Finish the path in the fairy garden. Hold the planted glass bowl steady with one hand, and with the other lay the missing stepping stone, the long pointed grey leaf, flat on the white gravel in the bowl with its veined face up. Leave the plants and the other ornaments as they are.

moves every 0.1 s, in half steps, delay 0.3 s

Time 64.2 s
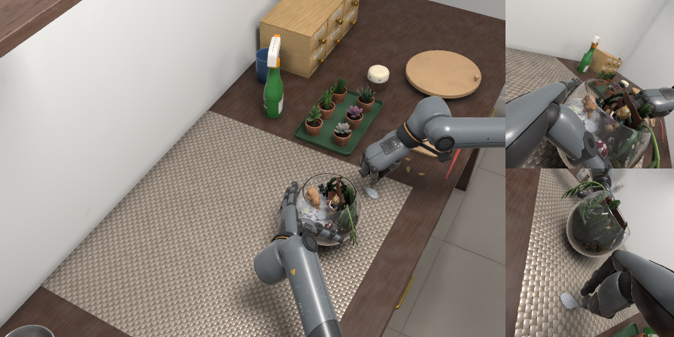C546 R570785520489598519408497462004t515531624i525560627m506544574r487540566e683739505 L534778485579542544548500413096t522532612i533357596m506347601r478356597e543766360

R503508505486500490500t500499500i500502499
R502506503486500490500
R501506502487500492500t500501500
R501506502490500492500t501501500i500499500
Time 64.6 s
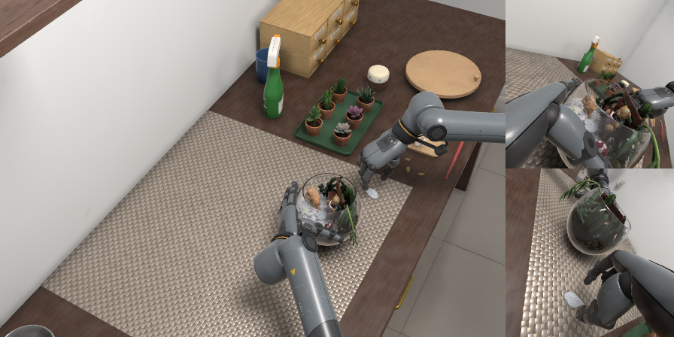C546 R570787520496600508408500462023t516519624i526574626m506544575r487540566e679741506 L534778485579542544548500413096t522532612i533357596m506347601r478356597e543766360

hold
hold
hold
hold
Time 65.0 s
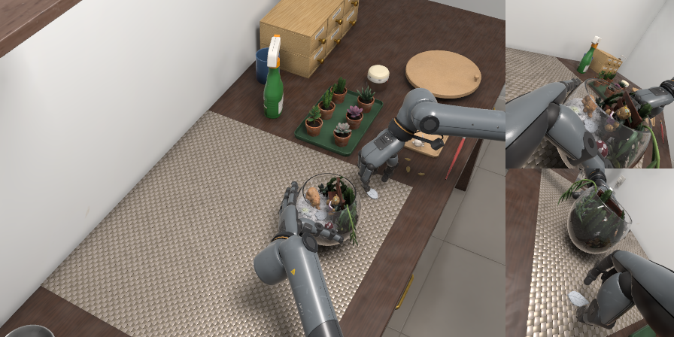C546 R571788520501600501408502462022t517520624i526573625m506544575r487540566e677742506 L534778485579542544548500413096t522532612i533357596m506347601r478356597e543766360

hold
hold
hold
hold
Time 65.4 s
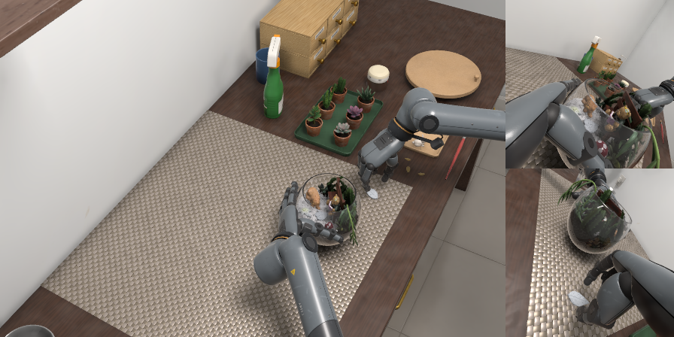C546 R571788520501600501408502462022t517520624i526573625m506544575r487540566e676743506 L534778485579542544548500413096t522532612i533357596m506347601r478356597e543766360

hold
R499508503
R499516503
R498522501
